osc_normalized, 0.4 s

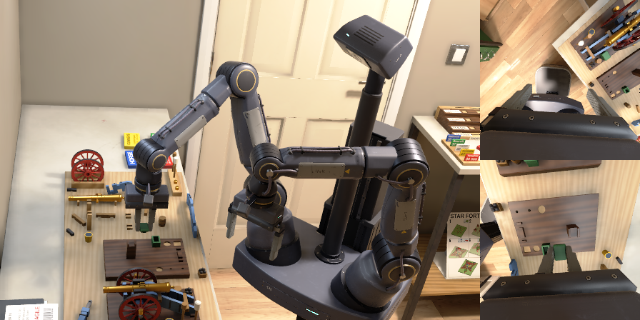R 342 -405 108, 0 -1 -100, 71 -70 0, 23. L 371 -65 251, 0 0 -100, 0 -100 0, 110. Base. Camera 1512 482 1208, -76 -41 -50, -54 83 14

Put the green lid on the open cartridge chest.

[-0.248, 0.058, -0.231, 0.000, 0.000, 0.000, 1.00, 0.002, 0.000, -0.001, 0.000, 0.000, 0.000, -1.00, 0.000, 0.000, 0.000]
